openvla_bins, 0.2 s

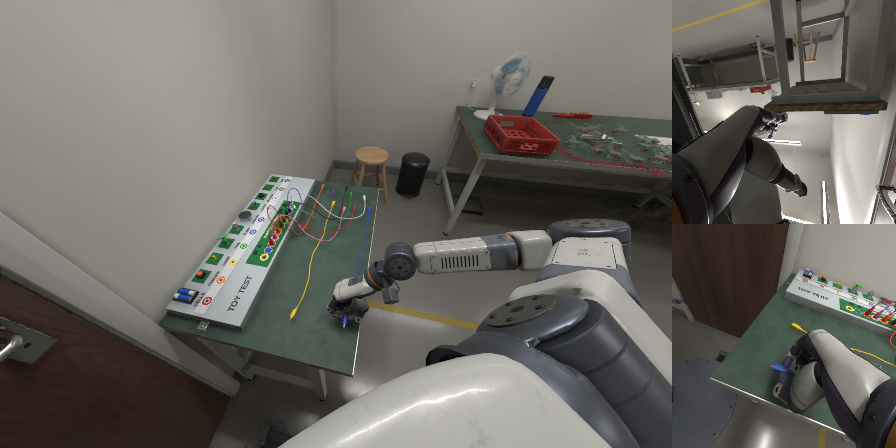R 23 252 587, -9 92 38, -98 -16 14, 0, tips 18 35 106, 19 57 108, 6 43 67, -10 40 60, -21 40 54. L -262 627 359, -17 -99 0, -62 10 -78, 96, tips 15 12 123, 21 -106 124, 4 -106 125, -13 -107 122, -28 -104 102. Base. Head -30 44. Camera 1375, 0 -71 -70

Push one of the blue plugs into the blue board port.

104 92 127 166 120 124 0 128 128 128 128 128 128 128 128 128 128 129 127 128 129 127 128 128 128 128 128 128 255 128 128 128 128 128 128 128 128 128 128 128 128 128 128 128 128 128 128 128 128
